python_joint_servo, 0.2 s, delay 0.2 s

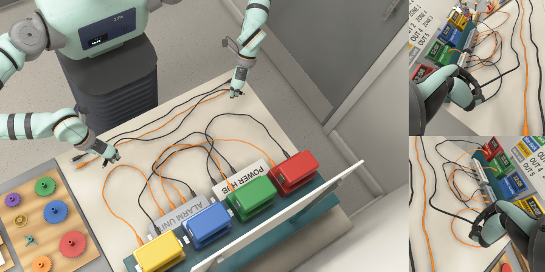R joints 73 80 -61 129 90 -65 53, 448 -177 104, -2 -2 -100, 79 61 -2, 0, tips 15 32 90, 16 43 92, 6 37 54. L joints 75 101 -71 126 110 -47 14, 436 279 113, -2 1 -100, -74 67 2, 0, tips 15 -33 90, 16 -44 91, 6 -37 53. Torso joints 220. Base. Camera 938 -238 1290, -32 27 -91, 51 86 8
right.servo_j([1.267, 1.402, -1.061, 2.259, 1.568, -1.136, 0.920])
right.gripper.move(0.000)
right.move_thumb(0.015, 0.032, 0.090)
right.move_index(0.016, 0.043, 0.092)
right.move_middle(0.006, 0.037, 0.054)
left.servo_j([1.316, 1.758, -1.238, 2.199, 1.918, -0.826, 0.236])
left.gripper.move(0.000)
left.move_thumb(0.015, -0.033, 0.090)
left.move_index(0.016, -0.044, 0.091)
left.move_middle(0.006, -0.037, 0.053)
torso.move(0.220)
base.move(0.000, 0.000, 0.000)

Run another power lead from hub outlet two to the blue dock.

right.servo_j([1.345, 1.284, -1.018, 2.096, 1.918, -1.149, 0.391])
right.move_thumb(0.018, 0.052, 0.076)
right.move_index(0.021, 0.023, 0.074)
right.move_middle(0.006, 0.037, 0.053)
left.servo_j([1.337, 1.635, -1.158, 2.001, 2.374, -1.050, -0.327])
left.move_thumb(0.018, -0.052, 0.076)
left.move_index(0.021, -0.024, 0.075)
